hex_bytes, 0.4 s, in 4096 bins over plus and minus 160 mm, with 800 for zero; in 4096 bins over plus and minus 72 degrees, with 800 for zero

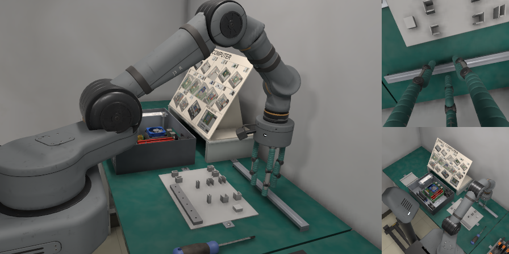R 232 459 784, -1 100 1, -78 -1 62, 50. Base. Camera 491, 2 35 94, 100 -5 0

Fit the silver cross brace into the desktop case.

7FA7FD8867FB7F78009CE800800800
